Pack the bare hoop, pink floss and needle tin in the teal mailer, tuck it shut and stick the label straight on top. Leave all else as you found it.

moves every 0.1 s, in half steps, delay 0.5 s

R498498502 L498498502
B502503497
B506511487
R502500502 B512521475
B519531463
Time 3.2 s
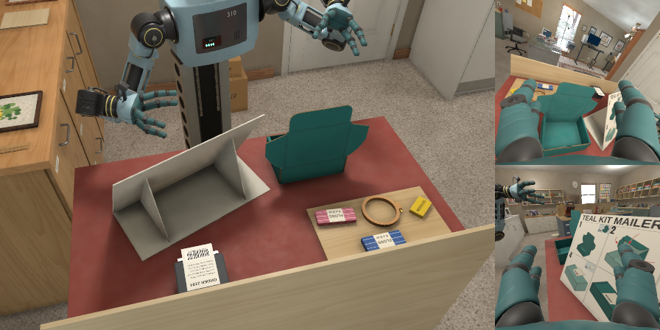C547 R449687477599507489488505401112t519434631i519566631m481566631r481434631e398733541 L568653517492511401408461503112t519566631i519434631m481434631r481566631e588707616

L511504502 B525540452
B530547443
B533551437
B535554434
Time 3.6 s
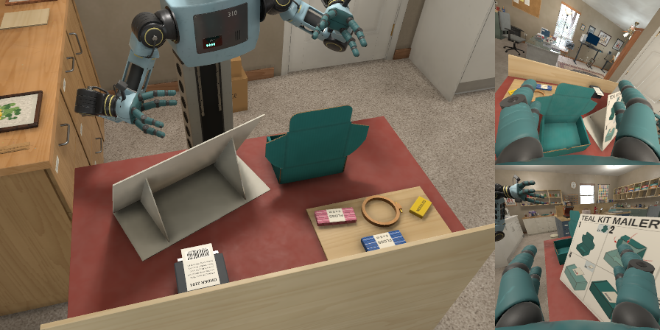C547 R448688478599507485485505401112t519434631i519566631m481566631r481434631e401733544 L568653513489511401408462506112t519566631i519434631m481434631r481566631e593707611

B535555433
B535554434
B533551438
B529545444
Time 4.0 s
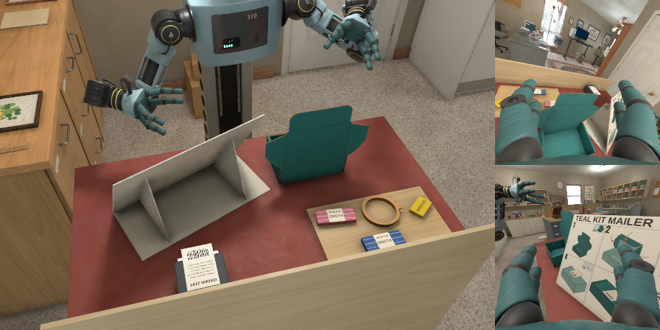C547 R451687480595507469469505405112t519434631i519566631m481566631r481434631e414733553 L575653496473511404410461521112t519566631i519434631m481434631r481566631e615707589

B523538453
B518530464
B512520476
B506509489
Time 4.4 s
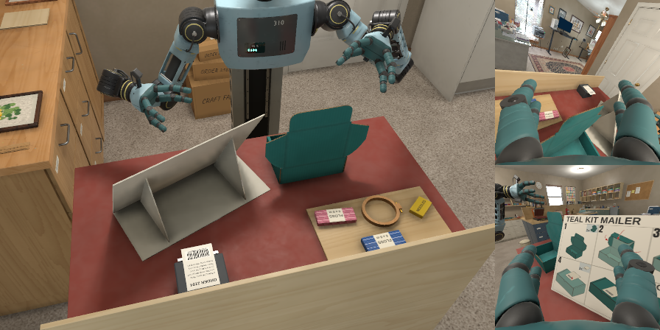C547 R454687482587507451451505413112t519434631i519566631m481566631r481434631e432733561 L579653473455511412416461538112t519566631i519434631m481434631r481566631e635707557

hold
hold
hold
hold
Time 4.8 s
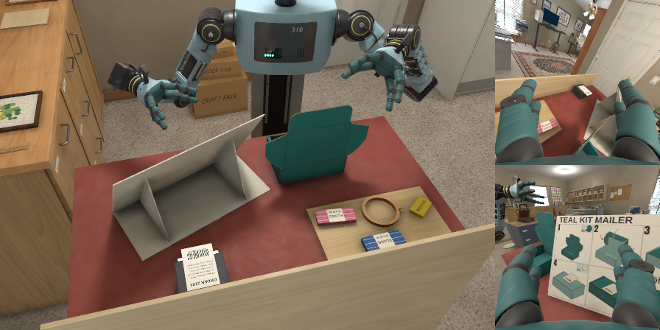C547 R456687483581507442442505419112t519434631i519566631m481566631r481434631e443733564 L579654460445511417421461547112t519566631i519434631m481434631r481566631e644707537

hold
hold
hold
L513530480511504484500
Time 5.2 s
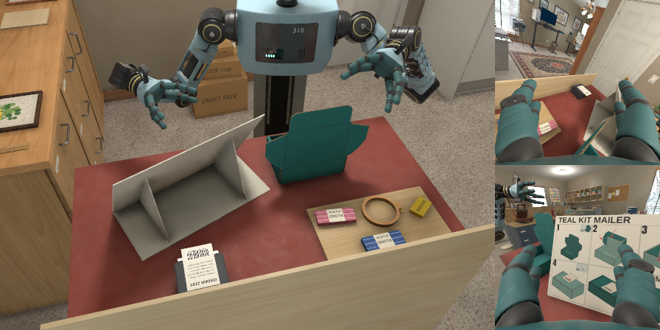C547 R455688484581507442441505419112t519434631i519566631m481566631r481434631e443733564 L578653460445511417421462548112t519566631i519434631m481434631r481566631e645707536

L527562455522510466500
L538586437530514452500
L541592432532516448500
L543594432534516447500
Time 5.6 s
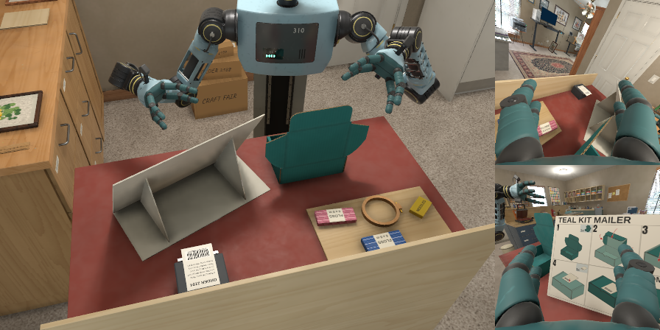C547 R455688483581507442441505419112t519434631i519566631m481566631r481434631e443733564 L578653460445511417421461548112t519566631i519434631m481434631r481566631e644707536

L541594432534514447500e481464449
L541594432535514447500
L539596430535514447500
L539596430533514446500
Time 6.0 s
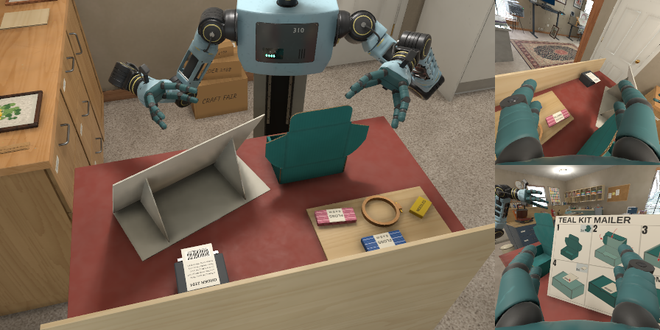C547 R455688483581507442441505419112t519434631i519566631m481566631r481434631e443733564 L583666451445535424417473548112t519566631i519434631m481434631r481566631e647701534

L535590435532514448500
L525564455522510462500
hold
hold
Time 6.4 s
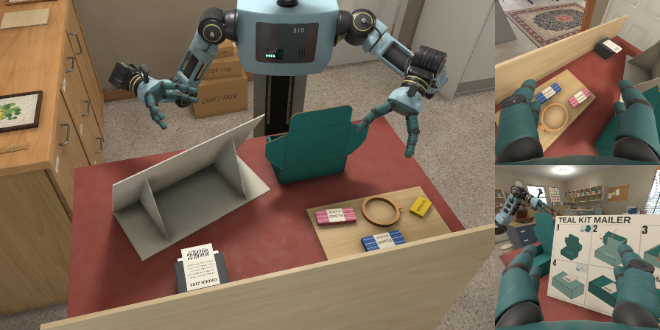C547 R455688483581507442441505419112t519434631i519566631m481566631r481434631e443733564 L590683439453564439416488552112t519566631i519434631m481434631r481566631e643695526

hold
hold
hold
R500504500 L500504502
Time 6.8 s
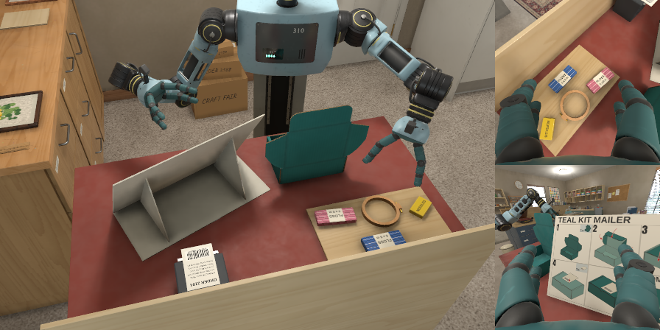C547 R455688483581507442441505419112t519434631i519566631m481566631r481434631e443733564 L595695430466581453418499557112t519566631i519434631m481434631r481566631e637690517

R500514502e500516498 L500514502e495518497
R500532502e500534498 L500532502e495536497
R500550502e500550500 L500550502e495550497
R500564502e503556504 L500564502e500558500
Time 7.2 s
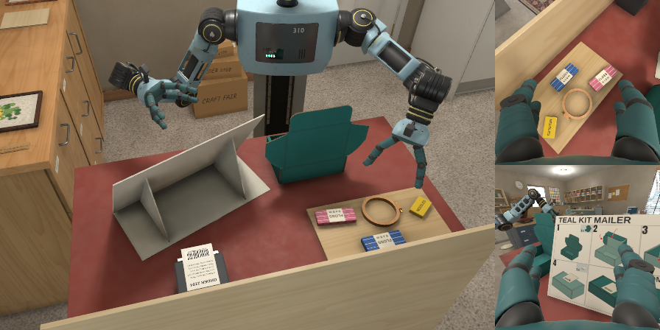C547 R455688483581507442441505419112t519434631i519566631m481566631r481434631e443733564 L595695430467582453418500557112t519566631i519434631m481434631r481566631e637690517

R500564502e505558503 L500564502e500558502
R501558504e502556502 L501558504e500556500
R500552502e500554498 L501552504500500500500e498554498
R500552502e500554498 L500552502e498554498
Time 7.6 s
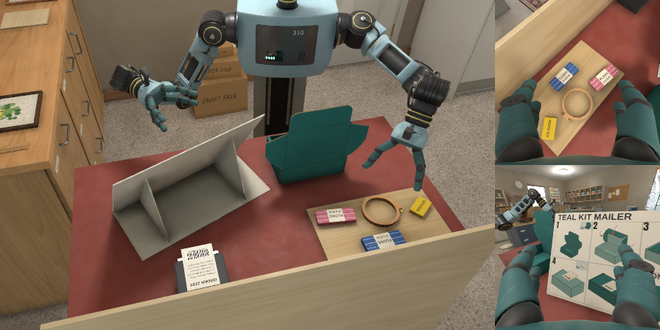C547 R455692483581507442441505419112t519434631i519566631m481566631r481434631e443737564 L595700430467582452418500557112t519566631i519434631m481434631r481566631e637695517

R500546502e495552497 L500546502e497550494
R500532502e493542493 L500532502e495540495
hold
hold
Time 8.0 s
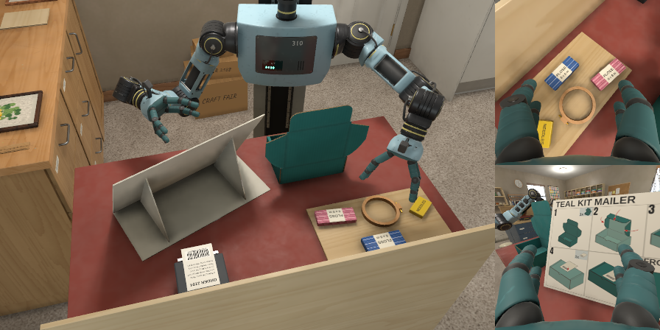C547 R455703483581507442441505419112t519434631i519566631m481566631r481434631e444747565 L595710430467582453418500557112t519566631i519434631m481434631r481566631e637705518

hold
hold
L501536504
L501568508
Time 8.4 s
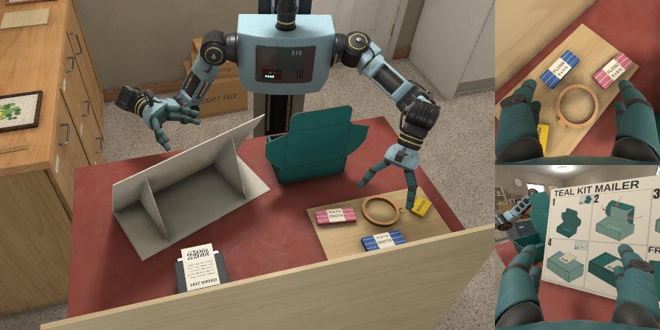C547 R455709483581507442441505419112t519434631i519566631m481566631r481434631e443754564 L595717430467582453418500557112t519566631i519434631m481434631r481566631e637712517

L501586508
L503582508
L503570506
R500500502 L501558504
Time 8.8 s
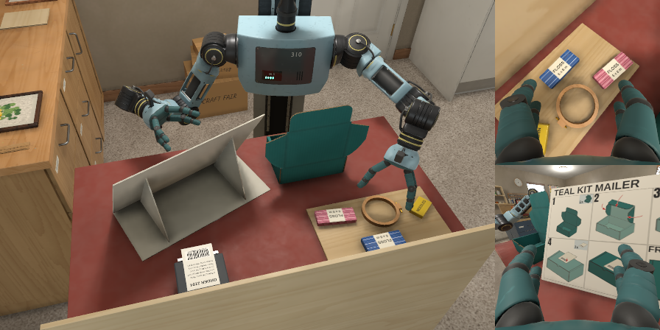C547 R455709483581507442441505419112t519434631i519566631m481566631r481434631e443754564 L595718430467582453418500557112t519566631i519434631m481434631r481566631e637712517

L501538504
hold
L500506502
hold
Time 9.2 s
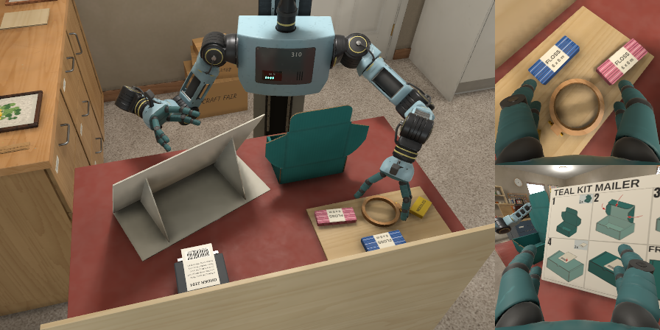C547 R455709483581507442441505419112t519434631i519566631m481566631r481434631e443754564 L596732431467582453418500557112t519566631i519434631m481434631r481566631e639718522

hold
Lm500502499r500498499
Lm500503500r500497500
hold
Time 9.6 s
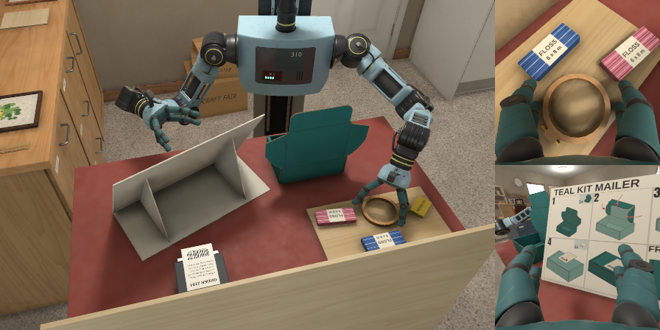C547 R455709483581507442441505419112t519434631i519566631m481566631r481434631e443754564 L596736431467582452418500557112t519566631i519434631m481434631r481566631e640720524

hold
Lr500497500
Lm500502500
Lr500498500
hold
hold
L500498502
L500496502
hold
L500496502
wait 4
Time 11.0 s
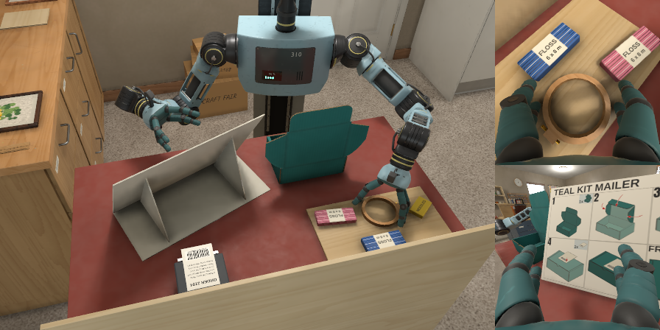C547 R455709483581507442441505419112t519434631i519566631m481566631r481434631e443754564 L596736431467582453418500557112t519566631i519434631m481435630r481565630e640720523

hold
L501498504
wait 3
Lm500508501r500492501
Lm500514503r500485503
Lm500519504r500481504
Lm500519503r500481503
Lm500519503r500481503
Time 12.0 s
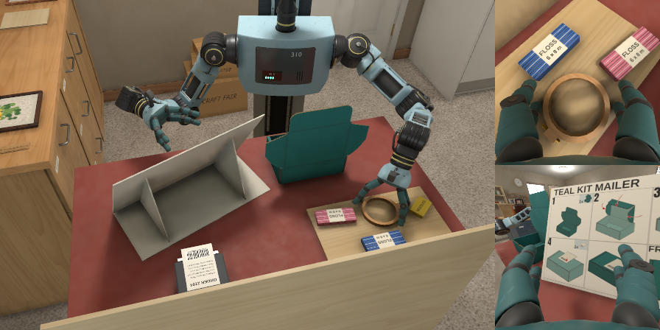C547 R455709483581507442441505419112t519434631i519566631m481566631r481434631e443754564 L596736431467582453418500557112t519566631i519434631m481435630r481564630e640720523

hold
hold
hold
hold
L500468502
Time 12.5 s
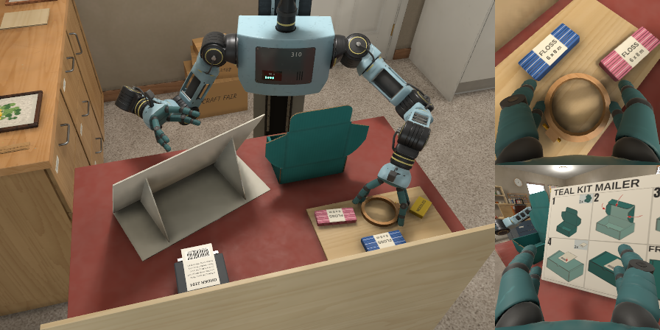C547 R455709483581507442441505419112t519434631i519566631m481566631r481434631e443754564 L596736431467582453418500557112t519566631i519434631m481443631r481557632e640720523

L503434506
L516406522498496500500
L530396542498490500500
L546392565496484503500e537470526
L557390581494480503500
L565390592494480503500
L565390594494480503500
L563392595494478503500
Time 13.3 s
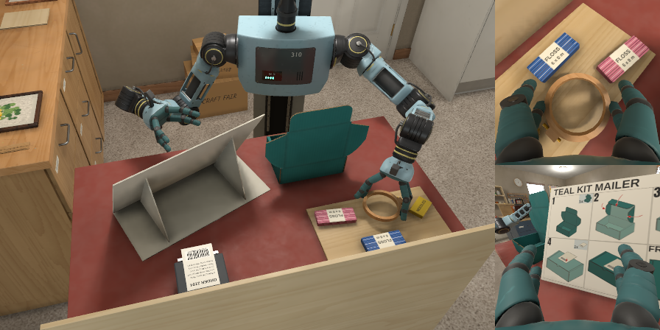C547 R455709483581507442441505419112t519434631i519566631m481566631r481434631e443754564 L597725433468582452417500556112t519566631i519434631m481443632r481557632e642715523

L555396594496478503500
L544404592496478503500
L530412588496480503500
L513422585494480503500e523456541
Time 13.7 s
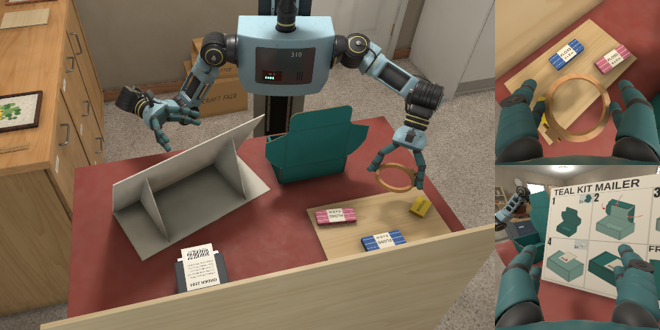C547 R455709483581507442441505419112t519434631i519566631m481566631r481434631e443754564 L606707446472579446411501546112t519566631i519434631m481443632r481557632e650709531

L494432582494480503500e518456533
L472442582494484503500e512460522
L451452582496488503500e506460509
Re502496502 L424466578498490500500e496464489
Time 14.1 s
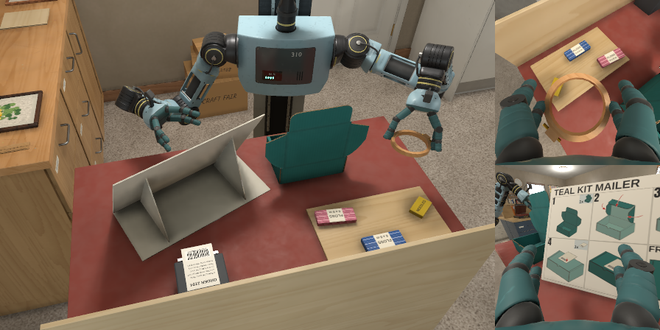C547 R455709483581507442441505419112t519434631i519566631m481566631r481434631e443754564 L615690461478577440406501535112t519566631i519434631m481443632r481557632e656702539

L403480574498492500500e487462472
L382496567498492500500e477458451
L370508559496494503500e465450441
L368520549496494503500e461442442
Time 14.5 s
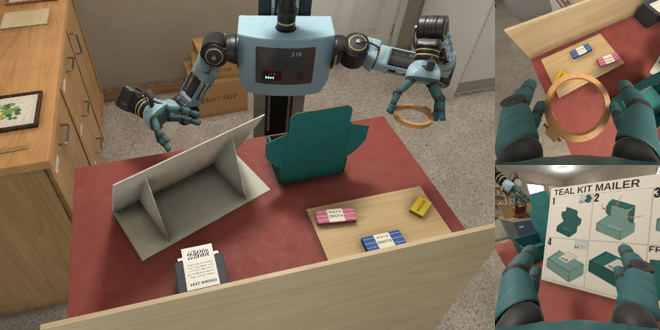C547 R455709483581507442441505419112t519434631i519566631m481566631r481434631e443754564 L614679474484574435403501524112t519566631i519434631m481443632r481557632e658696544

L371532539496492503500e456432445
L377546527500488502500e446426444
L381560517504482501500e433420441
L389578501511476502500e419422441
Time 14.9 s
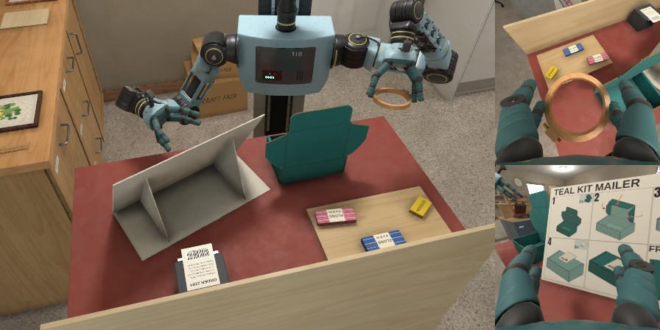C547 R455709483581507442441505419112t519434631i519566631m481566631r481434631e443754564 L598676486488573433402501519112t519566631i519434631m481443632r481557632e655689537

L396592486514470502500e411426442
L407608469516466501500e404454436
L418620457516464501500e401484430
L424626448514464502500
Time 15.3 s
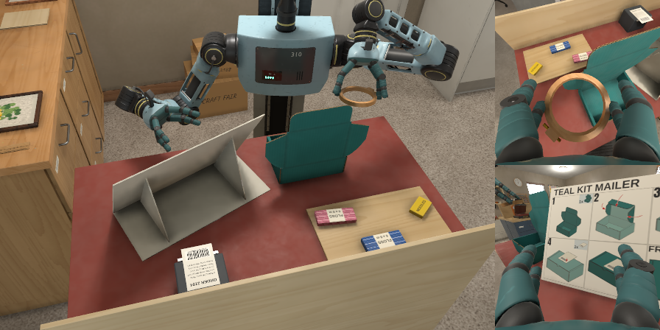C547 R455709483581507442441505419112t519434631i519566631m481566631r481434631e443754564 L577682491492572431401500513112t519566631i519434631m481443632r481557632e647677527

L430624449514466502500
L449590464
L473550484504488501500
hold
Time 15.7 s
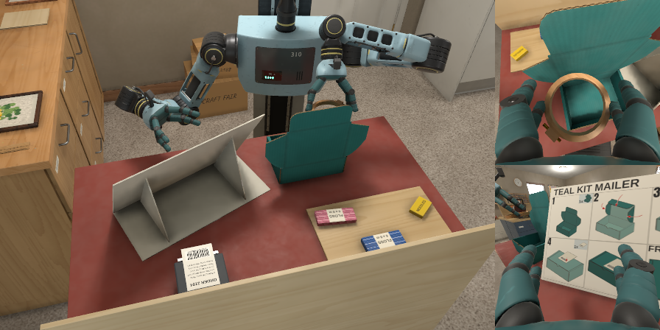C547 R455709483581507442441505419112t519434631i519566631m481566631r481434631e443754564 L560697488503577437400500495112t519566631i519434631m481443632r481557632e631668516

hold
hold
hold
hold
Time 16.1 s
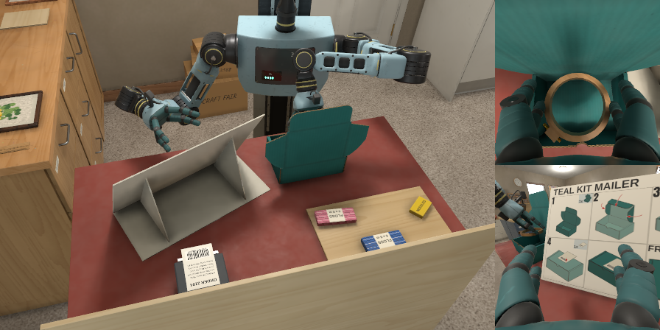C547 R455709483581507442441505419112t519434631i519566631m481566631r481434631e443754564 L549716480514582445403501477112t519566631i519434631m481443632r481557632e618671508

L503534504
L503566506
L503588508500498502500
L503588508
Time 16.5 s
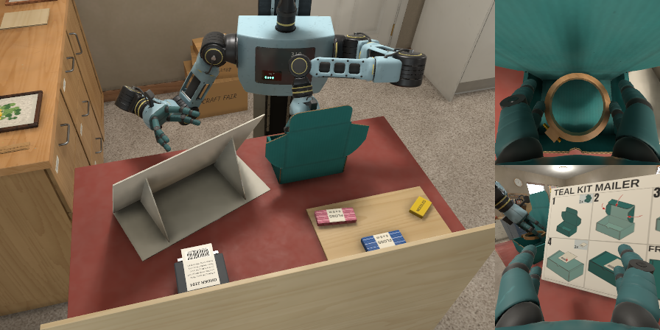C547 R455709483581507442441505419112t519434631i519566631m481566631r481434631e443754564 L549717480514582445403501476112t519566631i519434631m481443632r481557632e617672507

L503576506
L503562506
L503540504
hold
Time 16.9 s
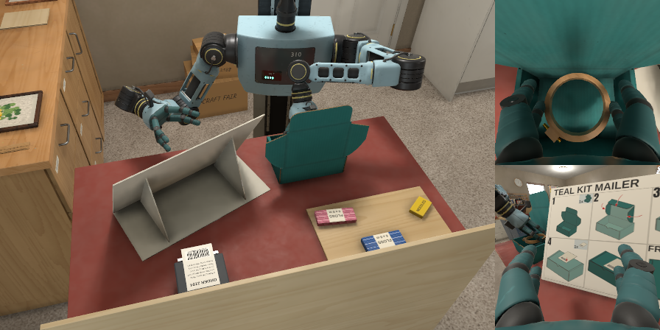C547 R455709483581507442441505419112t519434631i519566631m481566631r481434631e443754564 L549725480514582445403501476112t519566631i519434631m481443632r481557632e617675506

hold
hold
Lm500514502r500486502
L500498502m500505501r500495501
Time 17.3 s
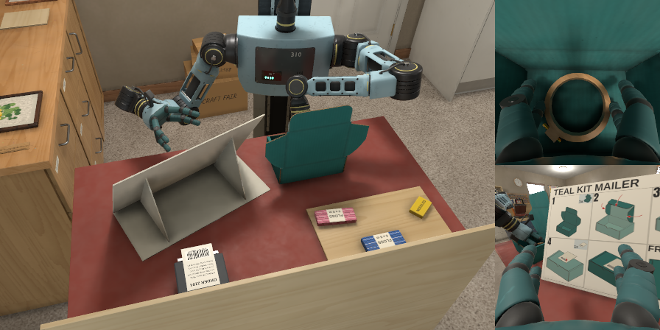C547 R455709483581507442441505419112t519434631i519566631m481566631r481434631e443754564 L549736481514582445403500476112t519566631i519434631m481443632r481557632e617680505

L500476502m500499500r500501500
L500448502m500498500r500502500
L502426502
L502418502
L502418502m500495500r500505500
L502422502m500494500r500506500
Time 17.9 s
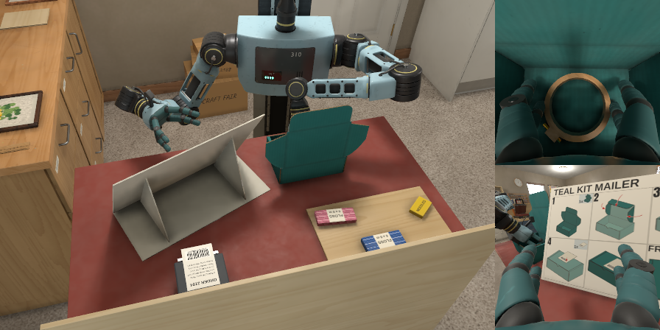C547 R455709483581507442441505419112t519434631i519566631m481566631r481434631e443754564 L549736481514582445403500476112t519566631i519434631m481442631r481558631e617681505

L500444502
Lr500503500
Lm500499500
hold
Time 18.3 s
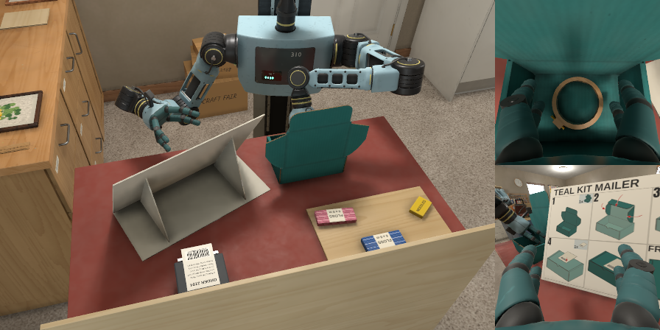C547 R455709483581507442441505419112t519434631i519566631m481566631r481434631e443754564 L549724481514582445403500476112t519566631i519434631m481439631r481560631e618675506

L502498502
hold
hold
L502500502
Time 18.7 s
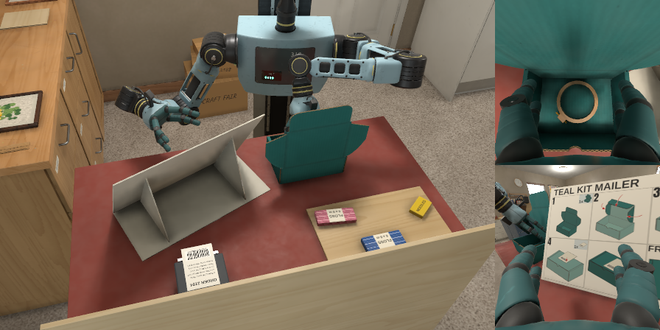C547 R455709483581507442441505419112t519434631i519566631m481566631r481434631e443754564 L549717481514582445403500476112t519566631i519434631m481434631r481566631e618672507

L504500501
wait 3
L521456506494506499500t500494500i500506500m500506500r500494500e525458528
L541412513489514498500t500488500i500512500m500512500r500488500e551442550
L558378516486520498500t500488500i500512500m500511500e570442565
L562368518486520498500t500489500i500511500m500511500r500490500
